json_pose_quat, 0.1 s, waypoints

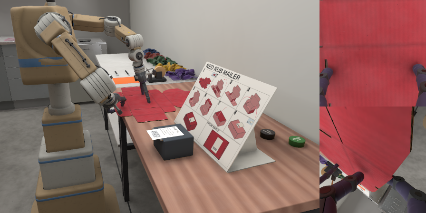R 274 -67 7, 37 72 -58, -84 -2 -55, 29, tips 0 -23 146, 0 23 147. L 443 37 15, 19 -2 -98, -2 -100 1, 126, tips 0 75 146, 0 -75 146. Base. Camera 95 -1381 502, 27 90 -35, 96 -29 0
{"right": {"position": [0.274, -0.067, 0.007], "rotation": [0.449, -0.708, 0.539, 0.080], "gripper": 0.029, "thumb": [0.000, -0.023, 0.146], "index": [0.000, 0.023, 0.147]}, "left": {"position": [0.443, 0.037, 0.015], "rotation": [0.007, 0.995, -0.011, 0.098], "gripper": 0.126, "thumb": [0.000, 0.075, 0.146], "index": [0.000, -0.075, 0.146]}, "base": [0.000, 0.000, 0.000]}

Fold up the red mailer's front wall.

{"right": {"position": [0.279, -0.066, 0.018], "rotation": [0.419, -0.724, 0.544, 0.061], "gripper": 0.028}, "left": {"position": [0.441, 0.039, 0.003], "rotation": [0.000, 0.995, -0.011, 0.095], "thumb": [0.000, 0.074, 0.146], "index": [0.000, -0.073, 0.147]}}
